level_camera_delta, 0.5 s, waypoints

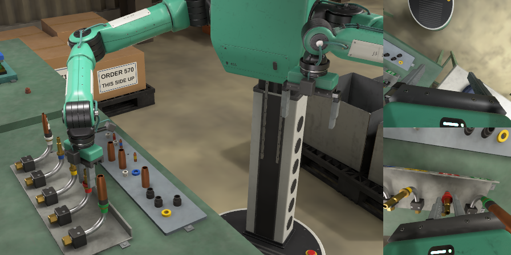R -302 778 1143, -1 100 -1, 78 0 -63, 27. L 287 553 1085, 0 100 0, 85 0 -52, 110. Base. Camera 884, 0 47 88, 100 1 0

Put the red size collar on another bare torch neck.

R500503501501500500515 L500500501500500500500 B500500500
